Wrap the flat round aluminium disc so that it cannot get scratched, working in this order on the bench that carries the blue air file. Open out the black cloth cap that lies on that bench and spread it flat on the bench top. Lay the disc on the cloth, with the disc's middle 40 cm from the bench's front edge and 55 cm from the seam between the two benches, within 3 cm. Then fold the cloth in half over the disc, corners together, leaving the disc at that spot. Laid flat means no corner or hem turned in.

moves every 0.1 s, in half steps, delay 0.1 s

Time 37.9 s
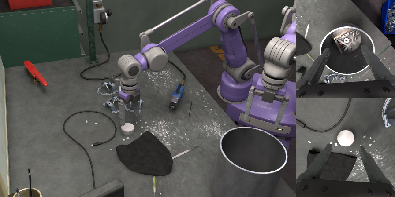C536 R484721512500600500564500577070e571626556 L589670451500600500591500458080e664621520

hold
hold
hold
hold
R498500496500510496500
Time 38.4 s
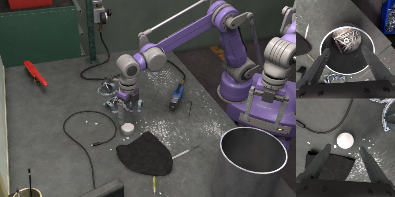C536 R483721512500600500563500578073e571627556 L589670451500600500591500458080e664621520

R497502492499520488494
R494502485500532482500
R492502481500542478491
R492504477501548474500
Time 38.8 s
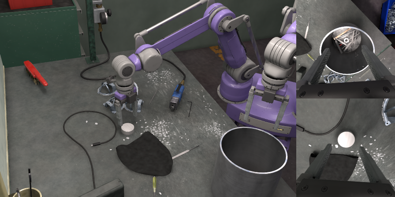C536 R482722510510599499575493565064e564631554 L589670451500600500591500458080e664621520

R491504477501550474496
R491502477499550474500
R491500477499550474496
R491500475499550474500
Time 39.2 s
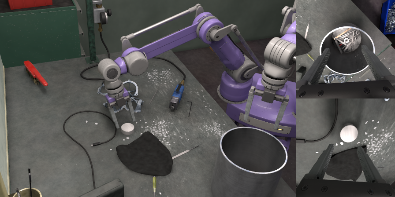C536 R480722505528596492591476533056e554640552 L589670451500600500591500458080e664621520

R491502475501550474497
R489502475501548474500
R489502475499548474496
R489500475499550474500
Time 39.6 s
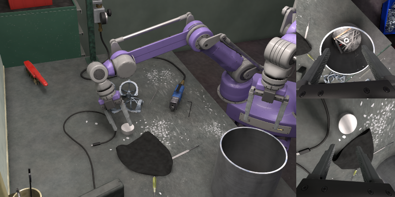C536 R478722499541589479591458499049e546649552 L589670451500600500591500458080e664621520

R487500472499550474497
R487500472499550472500
R487500472501550472496
R487502474501550474500
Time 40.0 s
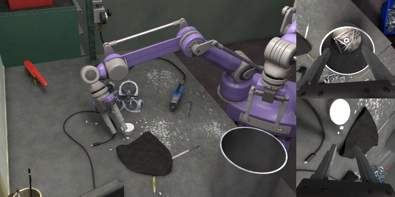C536 R475722494547580462574441468042e541654553 L589670451500600500591500458080e664621520

R489504477499548476500
R492508477498540480500
R496514477500530484500
R503524476501516492500
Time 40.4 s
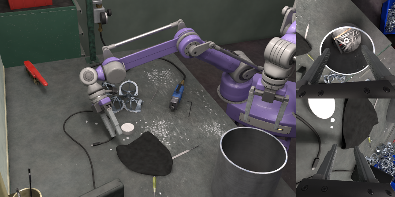C536 R473724488545572447549430448042e541655554 L589670451500600500591500458080e664621520

R511534475
R515534477
R514524481
R514512483
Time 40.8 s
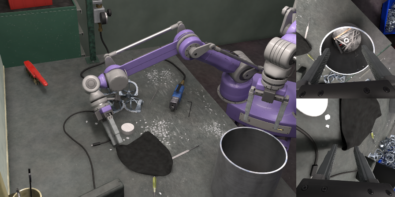C536 R475730484545571445545429445042e541656552 L589670451500600500591500458080e664621520

R514502483
R514496483
R512496485500500500485
R507498491
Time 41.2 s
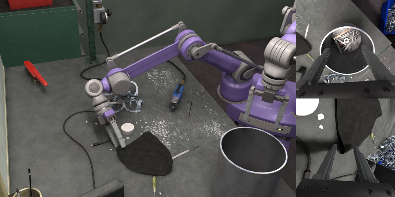C536 R478731480545571445545429445042e542655550 L589670451500600500591500458080e664621520

R504498496500500500471
R502498498
R502500498
hold
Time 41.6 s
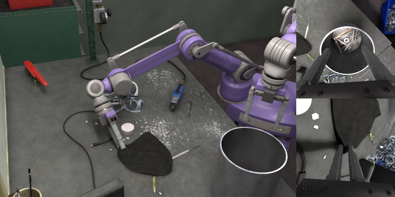C536 R479730479545571445545430445013e543654550 L589670451500600500591500458080e664621520

R500500500500500500494
R500500500500500500494
R500500500500500500495
hold
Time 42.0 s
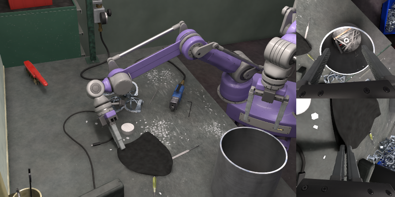C536 R479730479544571445545430445002e543654550 L589670451500600500591500458080e664621520

hold
hold
R502490500491500507500
R502480500482500518500
R502472500475500527500
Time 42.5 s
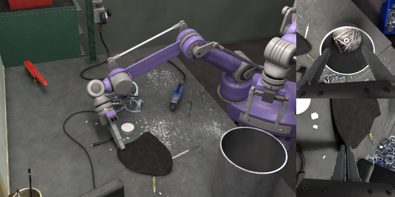C536 R479730479543570444546429447002e544653550 L589670451500600500591500458080e664621520

R502468500470500531500
R496480500477500524500
R490500499487500513500
R486518496496500502500
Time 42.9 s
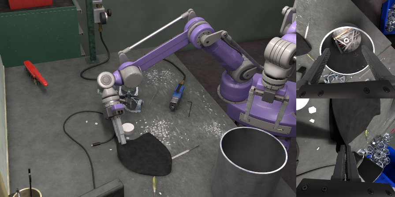C536 R479724479529566431560431460002e550643554 L589670451500600500591500458080e664621520

R484528498502500496500
R486530498509500491500
R490530497513500487510
R492522495511500489506
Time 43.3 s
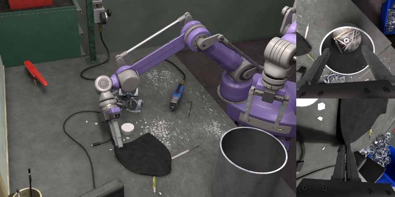C536 R476729478531566431559430459002e547647553 L589670451500600500591500458080e664621520

R495512493507500493516
R494506495507500495500
R492500495504500496500
R484496502504500496500
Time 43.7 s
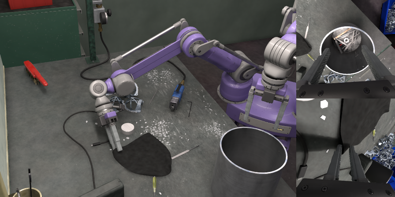C536 R475732477535568436554429454018e543653551 L589670451500600500591500458080e664621520

R477494511504500496500
R476486517506498499500
R482476520510494503510
R493458523519488510500
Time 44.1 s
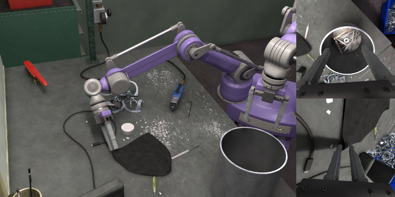C536 R471731479537570439553430452018e541656552 L589670451500600500591500458080e664621520

R505444529524482517514
R513450530522474523500
R513464530517466526506
R511478529511458527500
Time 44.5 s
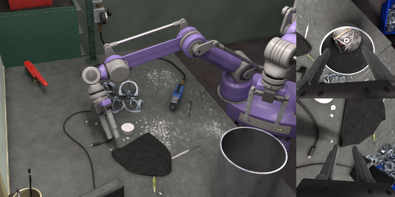C536 R471720486535584458570447452040e545650551 L589670451500600500591500458080e664621520

R511486527507454529506
R511490527507454531500
R513492530507454531506
R511496531505454529500
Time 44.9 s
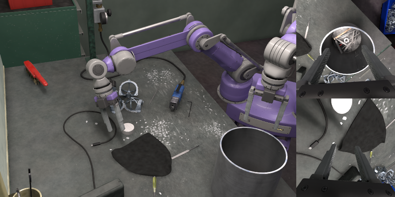C536 R474717492526593474592467477052e552642551 L589670451500600500591500458080e664621520

R511498531505454529505
R513502532505452527500
R515504532506450523504
R513506532506450517500
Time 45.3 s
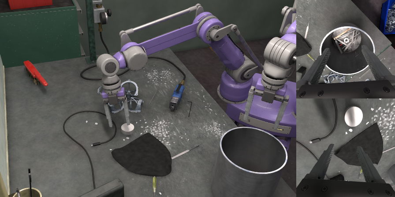C536 R476716498516597483599485507057e559636552 L589670451500600500591500458080e664621520

R512510534508448515505
R514514536509446513500
R516516536507446513504
R514516534507448513500
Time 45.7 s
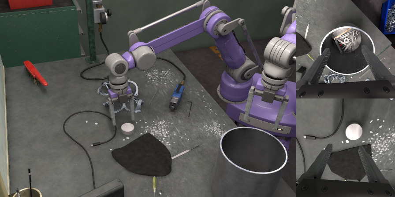C536 R479718505508599493590496544066e565631554 L589670451500600500591500458080e664621520

R511516531507452511500
R509512523505462509500
R506508517503474506500
R503504508
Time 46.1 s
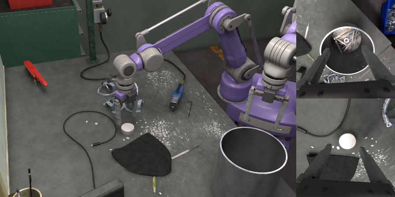C536 R482722512502600499569500572070e570628556 L589670451500600500591500458080e664621520

R502502502502496500500
hold
hold
R500516500
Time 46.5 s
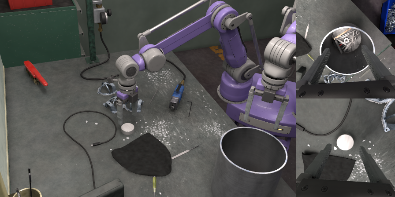C536 R482722513500600500565500576070e570627556 L589670451500600500591500458080e664621520

R500534500
R500544500
R500546500
R500540500
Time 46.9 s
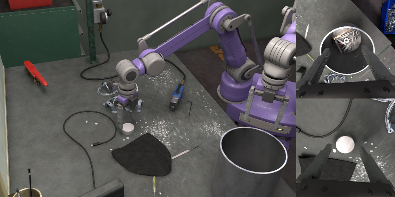C536 R482728513500600500565500576070e569628555 L589670451500600500591500458080e664621520

R500532500
R500518500
hold
hold
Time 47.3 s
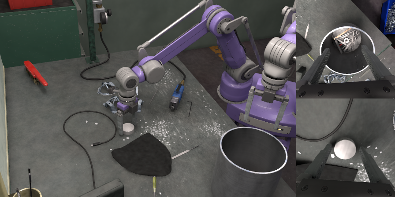C536 R482735513500600500565500576070e566630554 L589670451500600500591500458080e664621520

R500498500500500500477
hold
hold
hold
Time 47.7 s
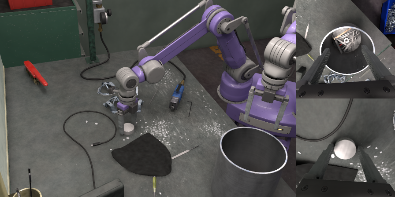C536 R482735513500600500565500576053e566630554 L589670451500600500591500458080e664621520

hold
R500500500500500500492
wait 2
R500480500
R502458498
R516442486500502500500
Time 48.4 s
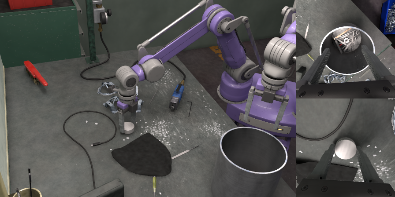C536 R482732513500600500565500576053e567630554 L589670451500600500591500458080e664621520

R534440470500504500500
R554460452500506500500
R567484437500510500500
R572496430500510500500
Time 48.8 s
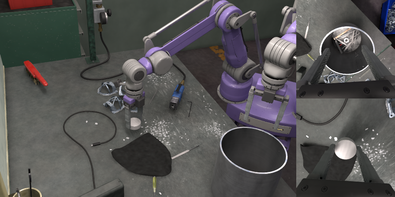C536 R491722505500600500568500573053e574626555 L589670451500600500591500458080e664621520

R572502432498510500500
R565516441498508500500
R551532453500506500500
R529542473500504500500
